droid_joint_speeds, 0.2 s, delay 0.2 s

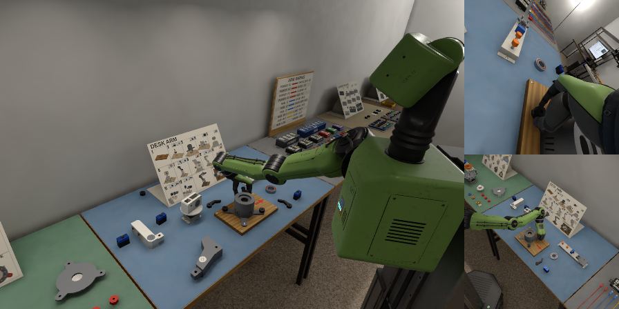R joints 38 36 34 -105 113, 395 -549 40, -10 18 -98, -84 -54 -1, 14, tips 15 27 124, 16 67 126, 7 44 70, -10 42 62. Torso joints 772. Base. Camera 312 532 826, 12 -88 -46, -98 -16 6

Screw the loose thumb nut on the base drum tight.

[0.00, 0.00, -0.01, 0.00, 0.00, 0.92, -0.039, 0.030, 0.000, 0.043, -0.027, 0.000, 0.000, 0.000, 0.000, 0.000, 0.000, 0.000, 0.000, 0.000, 0.000, 0.00]
